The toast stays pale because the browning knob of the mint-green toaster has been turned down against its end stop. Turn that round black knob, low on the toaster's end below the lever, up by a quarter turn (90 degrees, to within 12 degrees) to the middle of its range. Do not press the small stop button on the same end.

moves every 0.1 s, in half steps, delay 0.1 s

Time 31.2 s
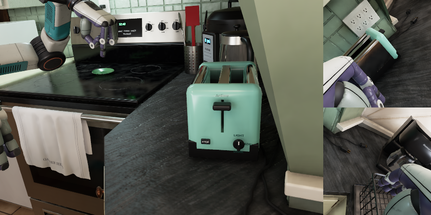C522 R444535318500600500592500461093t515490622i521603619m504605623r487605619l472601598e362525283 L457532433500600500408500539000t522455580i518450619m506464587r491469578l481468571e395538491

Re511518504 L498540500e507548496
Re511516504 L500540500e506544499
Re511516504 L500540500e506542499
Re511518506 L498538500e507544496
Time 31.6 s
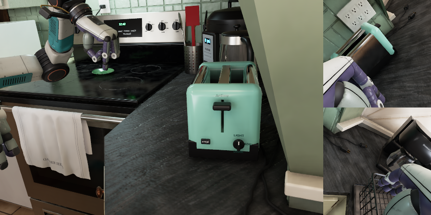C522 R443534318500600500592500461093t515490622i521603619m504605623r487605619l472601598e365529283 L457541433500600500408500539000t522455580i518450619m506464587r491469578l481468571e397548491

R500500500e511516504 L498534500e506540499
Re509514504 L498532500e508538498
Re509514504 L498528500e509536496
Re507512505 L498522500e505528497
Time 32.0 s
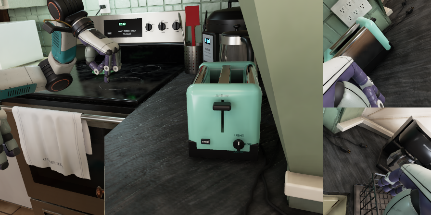C522 R443534318500600500592500462093t515490622i521603619m504605623r487605619l472601598e367533284 L456550433500600500408500539000t522455580i518450619m506464587r491469578l481468571e398557491

R498500502e505508503 L498516500e504520499
Re506506499 L498512500e502514500
Le504510497
L498500500
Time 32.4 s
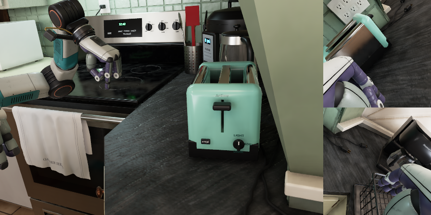C522 R443535318500600500592500462093t515490622i521603619m504605623r487605619l472601598e368535285 L456554433500600500408500539000t522455580i518450619m506464587r491469578l481468571e399563490

hold
hold
hold
R500500498
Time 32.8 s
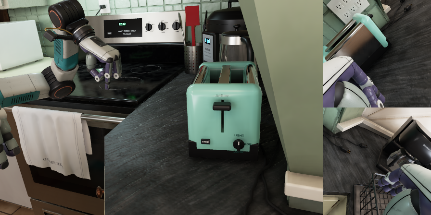C522 R443534318500600500592500462093t515490622i521603619m504605623r487605619l472601598e368535285 L456554433500600500408500539000t522455580i518450619m506464587r491469578l481468571e399563490

L500500492502502498500
L506500478505504495500
L512500461508506490500e522496479
L519500445511508485500e529494472
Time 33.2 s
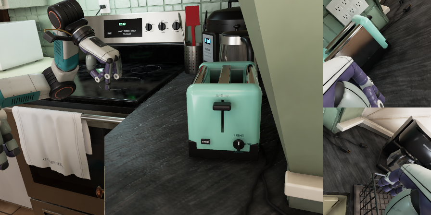C522 R443534318500600500592500461093t515490622i521603619m504605623r487605619l472601598e368535285 L457554431502600502408501540000t522455580i518450619m506464587r491469578l481468571e401563489

L528500429515510483500
L539504414518512480500
L548506406522514479500
L552506405526512478500
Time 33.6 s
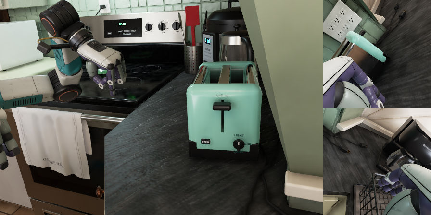C522 R443534318500600500592500461093t515490622i521603619m504605623r487605619l472601598e368535285 L464554416515598512412507548000t522455580i518450619m506464587r491469578l481468571e410563478

L555506409526510478500
L559508412526508478500
L565510417528508480500
L569512420530508479500
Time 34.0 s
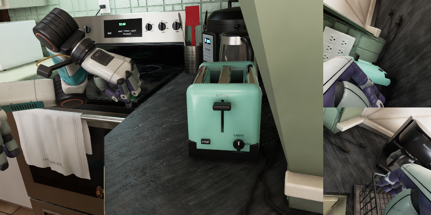C522 R443535318500600500592500461093t515490622i521603619m504605623r487605619l472601598e368535285 L477556397531590530418510556000t522455580i518450619m506464587r491469578l481468571e420563459

L572514426530506479500
L576514433530506479500
L578514443530506479500
L580516451531506481500
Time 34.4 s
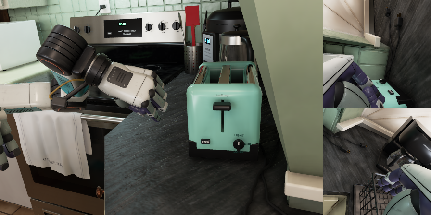C522 R443535318500600500592500461093t515490622i521603619m504605623r487605619l472601598e368535285 L493558381545576548422507562000t522455580i518450619m506464587r491469578l481468571e426560440

L578516461531504481500
L570514473527504482500
L560512483521504485500
L549510492518504488500
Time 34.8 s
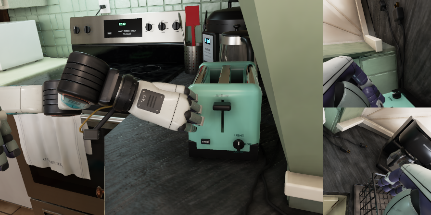C522 R444535318500600500592500461093t515490622i521603619m504605623r487605619l472601598e368535285 L510560372555556561425502566000t522455580i518450619m506464587r491469578l481468571e427558425

L540508498514504491500
L529506502511502494500
L517504503505502495500
L506502501
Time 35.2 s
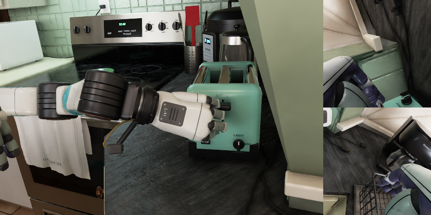C522 R443535318500600500592500461093t515490622i521603619m504605623r487605619l472601598e368535285 L519562371560545567426500567000t522455580i518450619m506464587r491469578l481468571e426557419

hold
L500500502500500500500
hold
hold
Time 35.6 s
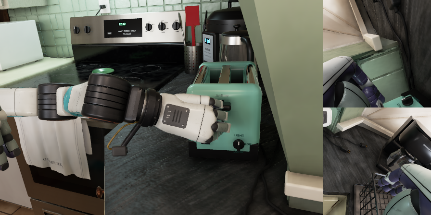C522 R443535318500600500592500461093t515490622i521603619m504605623r487605619l472601598e368535285 L521562371561544566426500567000t522455580i518450619m506464587r491469578l481468571e426558419

L505508503
L510520508
L517530513
L521534520
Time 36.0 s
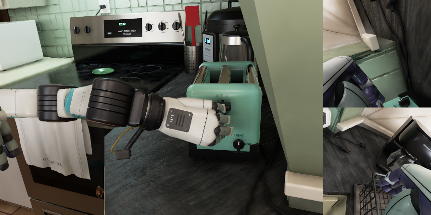C522 R443535318500600500592500461093t515490622i521603619m504605623r487605619l472601598e368535285 L522565372561544566426500568000t522455580i518450619m506464587r491469578l481468571e426559419

L521532522
L519526525
L517518523
L512510518
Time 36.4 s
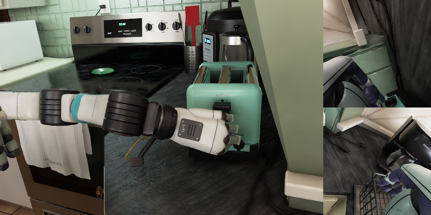C522 R443535318500600500592500461093t515490622i521603619m504605623r487605619l472601598e368535285 L527572377561544566426500567000t522455580i518450619m506464587r491469578l481468571e426562421

L507506513
L504502507
L503500505
hold
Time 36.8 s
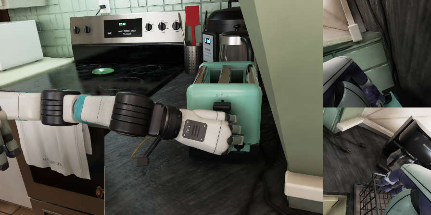C522 R443535318500600500592500461093t515490622i521603619m504605623r487605619l472601598e368535285 L529573379561544566426500568000t522455580i518450619m506464587r491469578l481468571e426563422

L500500502
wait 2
L498498500
hold
L502496500
L508496498
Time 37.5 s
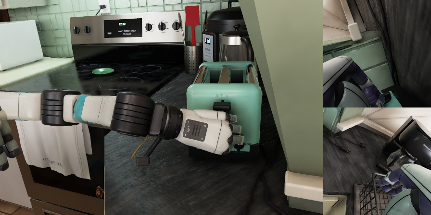C522 R443535318500600500592500461093t515490622i521603619m504605623r487605619l472601598e368535285 L529573379561544566426500568000t522455580i518450619m506464587r491469578l481468571e426563422

L507494496
L505492497
L508492498
L510494500
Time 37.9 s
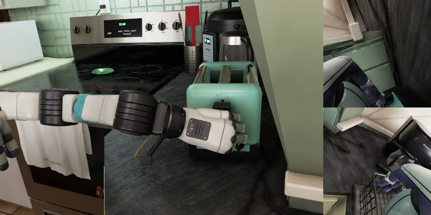C522 R443535318500600500592500461093t515490622i521603619m504605623r487605619l472601598e368535285 L530572379561544566426500568000t522455580i518452619m506464587r491469578l481468571e426562420

L510498498i499497501
L508500498
L508500498
L508500498i499497501
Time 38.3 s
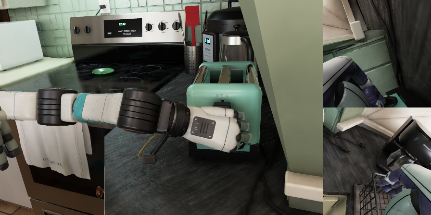C522 R443535318500600500592500461093t515490622i521603619m504605623r487605619l472601598e368535285 L532572378561544566426500567000t522455580i518452619m506464587r491469578l481468571e426560417

L506502499i499497501
L504502499
L504500499
L502500500i500499500
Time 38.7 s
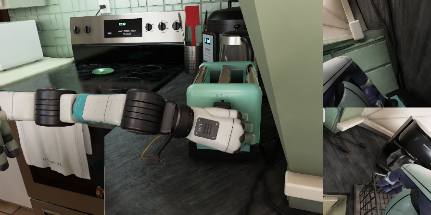C522 R443535318500600500592500461093t515490622i521603619m504605623r487605619l472601598e368535285 L534572378561544566426500568000t522455580i518450619m506464587r491469578l481468571e426560415

hold
Li499500500
Li499500500
Li500501500
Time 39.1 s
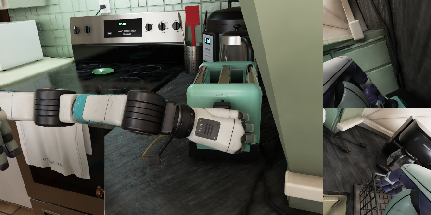C522 R443535318500600500592500461093t515490622i521603619m504605623r487605619l472601598e368535285 L534572378561544566426500568000t522455580i518449619m506464587r491469578l481468571e426560415

hold
L500500502
L500502502
L500502500
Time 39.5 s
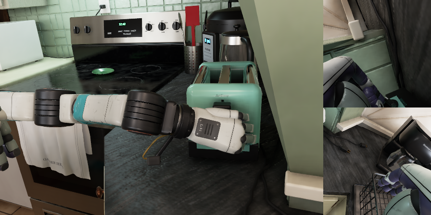C522 R443535318500600500592500461093t515490622i521603619m504605623r487605619l472601598e368535285 L534572378561544566426500568000t522455580i518450619m506464587r491469578l481468571e426560415

L500502500
hold
hold
hold
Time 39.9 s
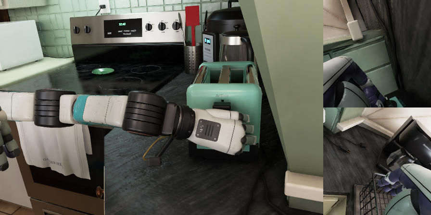C522 R443535318500600500592500461093t515490622i521603619m504605623r487605619l472601598e368535285 L535573378561544566426500568000t522455580i518450619m506464587r491469578l481468571e426560414

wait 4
L498498502
hold
hold
L500498500i500501500
L500498498
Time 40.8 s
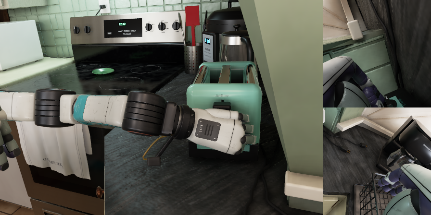C522 R443535318500600500592500461093t515490622i521603619m504605623r487605619l472601598e368535285 L534573378561544566426500568000t522455580i518450619m506464587r491469578l481468571e426560415

L497496496
L496492493
L494490489
L483484479
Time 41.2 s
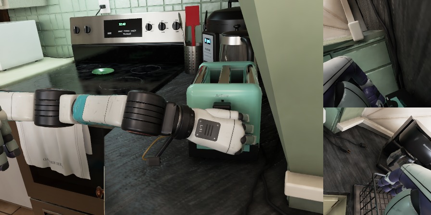C522 R444535318500600500592500461093t515490622i521603619m504605623r487605619l472601598e368535285 L534572377561544566426500568000t522455580i518450619m506464587r491469578l481468571e425560414

L469476470
L455470462e502490502
L445470460e502490508
L441474463
